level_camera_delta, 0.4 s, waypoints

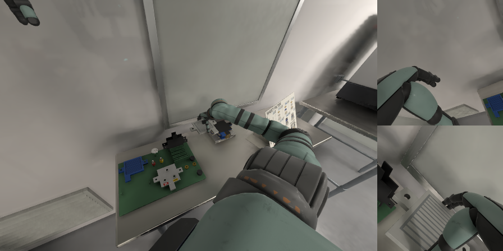R 86 488 553, -1 100 2, -40 -3 92, 81, tips 12 -17 100, 18 94 101, 3 94 104. L -258 3 269, 0 100 0, 72 0 -70, 81, tips 13 10 103, 18 -89 104, 3 -90 105. Base. Head -46 41. Camera 691, 0 66 75, 100 0 0

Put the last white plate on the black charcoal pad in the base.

R576506561501500499500t499530505i499478505m500482502 L500500500 B500500500
